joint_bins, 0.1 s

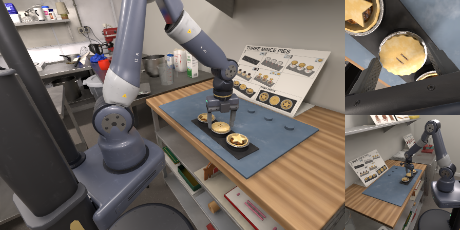R joints 36 31 103 0 47 -73, 371 -225 55, 0 0 -100, 60 -80 0, 76. Torso joints 517. Base. Camera -183 -424 437, 68 54 -49, 58 -81 -9

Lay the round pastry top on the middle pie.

128 126 127 128 131 128 177 128 128 128 128
